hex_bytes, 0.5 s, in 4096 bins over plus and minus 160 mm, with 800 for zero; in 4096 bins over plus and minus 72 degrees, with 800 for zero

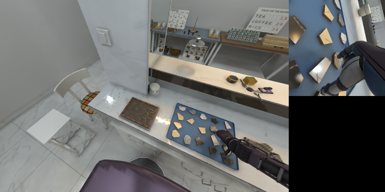R 460 636 160, 35 94 3, -16 2 99, 48, tips 13 -2 105, 12 81 106, 5 37 63, -8 34 56, -18 33 51. Base. Camera 687, 0 79 62, 100 0 0

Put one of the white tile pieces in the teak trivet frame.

86B8078657B87E47C0676800800800800800800800800800800800800800800800800800800
